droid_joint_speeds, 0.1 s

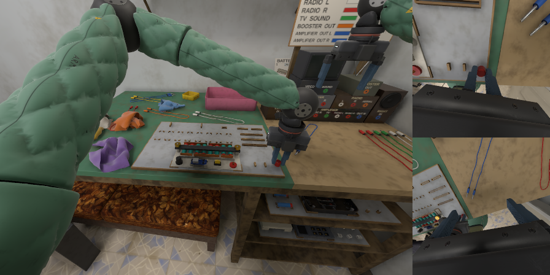R joints 100 52 -70 102 -78 115 -126, 728 -307 1087, 0 0 -100, 0 -100 0, 110. L joints 118 12 -110 113 111 -68 89, 579 -151 860, 0 0 -100, -5 -100 0, 19. Torso joints 455. Base. Camera 149 14 1231, 80 17 -57, 21 -98 -1

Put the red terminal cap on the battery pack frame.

[0.01, 0.00, 0.00, 0.00, 0.00, 0.00, 0.00, 0.00, 0.22, 0.12, 0.10, 0.02, 0.26, -0.14, 0.22, 1.00, -0.003, 0.000, 0.000, 0.00]
